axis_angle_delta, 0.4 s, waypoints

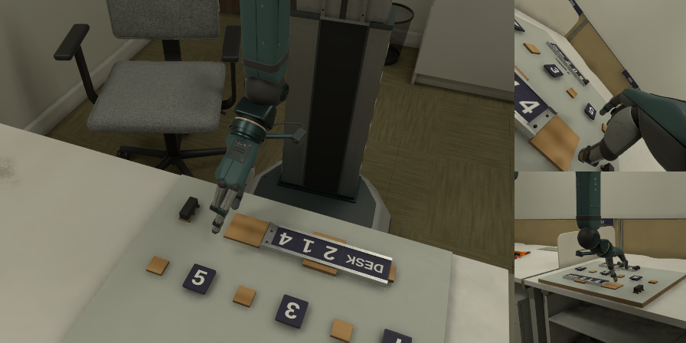R 590 -74 76, 32 -14 -94, 94 -3 33, 48, tips 16 3 125, 15 90 125, 7 44 74. Camera 1059 136 689, -68 -22 -70, -31 95 0

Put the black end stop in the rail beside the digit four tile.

position: -2.3 -8.9 -1.1; rotation: -0.18 0.98 -0.10 19.8; gripper: 4.9; thumb: 0.1 0.0 0.0; index: 0.0 0.0 0.0; middle: 0.0 0.0 0.0
